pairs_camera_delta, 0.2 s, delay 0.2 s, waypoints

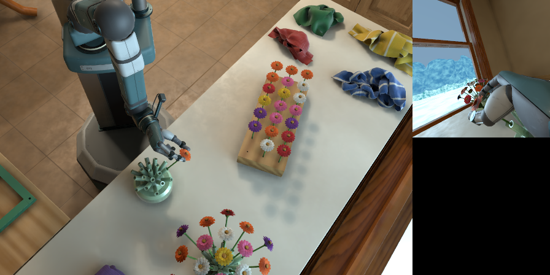R -70 49 1133, 86 50 10, -21 52 -82, 25, tips 15 18 124, 15 72 126, 7 44 67. Base. Camera 1177, 3 -50 -87

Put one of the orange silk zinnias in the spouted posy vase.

position x=+3 y=-3 z=-2 grip=+16 thumb thumb_x=+0 thumb_y=-9 thumb_z=+0 index index_x=+0 index_y=+13 index_z=+0 middle middle_x=+0 middle_y=-1 middle_z=+5
